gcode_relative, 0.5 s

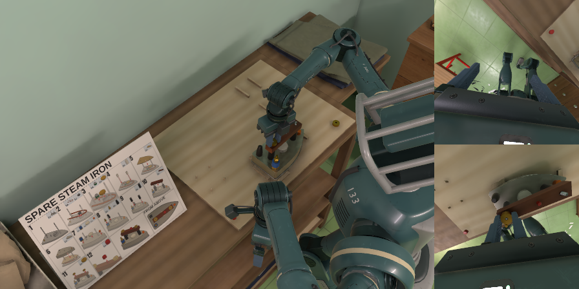R 363 -216 152, 1 0 -100, -63 -78 0, 23. L 299 187 266, 0 0 -100, 0 -100 0, 110. Base. Camera 245 739 1361, 18 -58 -79, -95 -31 0

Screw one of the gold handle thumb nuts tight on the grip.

T1 G91 G1 X0.1 Y0.3 Z-0.1 A0.6 B0.4 C-53.7 S13.0
